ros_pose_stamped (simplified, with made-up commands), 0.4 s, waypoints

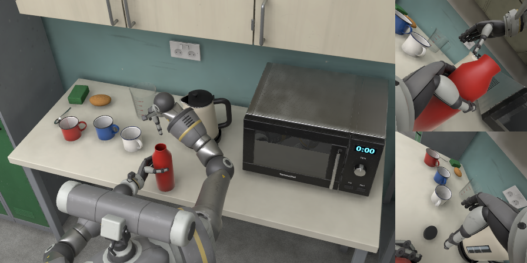R 741 -312 213, 0 1 -100, 100 0 0, 81, tips 13 -10 103, 18 89 104, 3 90 105, -11 90 102, -24 88 86. L 615 -284 135, -18 -98 0, -98 18 0, 71, tips 13 1 104, 18 -86 105, 3 -78 105, -10 -79 102, -23 -82 89. Camera -548 60 1368, 68 -29 -67, -43 -90 -5
right_pose: {position: {x: 0.7410, y: -0.3125, z: 0.2134}, orientation: {x: -0.708, y: -0.706, z: -0.003, w: 0.002}}
right_gripper: {position: 0.0806}
right_thumb: {thumb_x: 0.0125, thumb_y: -0.0104, thumb_z: 0.1033}
right_index: {index_x: 0.0177, index_y: 0.0890, index_z: 0.1043}
right_middle: {middle_x: 0.0033, middle_y: 0.0896, middle_z: 0.1053}
right_ring: {ring_x: -0.0105, ring_y: 0.0899, ring_z: 0.1022}
right_little: {little_x: -0.0237, little_y: 0.0879, little_z: 0.0858}
left_pose: {position: {x: 0.6147, y: -0.2844, z: 0.1348}, orientation: {x: 0.453, y: -0.542, z: 0.454, w: 0.544}}
left_gripper: {position: 0.0710}
left_thumb: {thumb_x: 0.0129, thumb_y: 0.0012, thumb_z: 0.1041}
left_index: {index_x: 0.0177, index_y: -0.0864, index_z: 0.1051}
left_middle: {middle_x: 0.0035, middle_y: -0.0783, middle_z: 0.1052}
left_ring: {ring_x: -0.0104, ring_y: -0.0786, ring_z: 0.1021}
left_little: {little_x: -0.0234, little_y: -0.0816, little_z: 0.0891}

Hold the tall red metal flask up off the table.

right_pose: {position: {x: 0.7411, y: -0.3123, z: 0.2134}, orientation: {x: -0.708, y: -0.706, z: -0.003, w: 0.002}}
left_pose: {position: {x: 0.6149, y: -0.2843, z: 0.1347}, orientation: {x: 0.453, y: -0.542, z: 0.454, w: 0.544}}
left_gripper: {position: 0.0519}
left_thumb: {thumb_x: 0.0149, thumb_y: -0.0385, thumb_z: 0.0991}
left_index: {index_x: 0.0167, index_y: -0.0659, index_z: 0.1083}
left_middle: {middle_x: 0.0035, middle_y: -0.0690, middle_z: 0.1053}
left_ring: {ring_x: -0.0104, ring_y: -0.0733, ring_z: 0.1020}
left_little: {little_x: -0.0235, little_y: -0.0789, little_z: 0.0899}
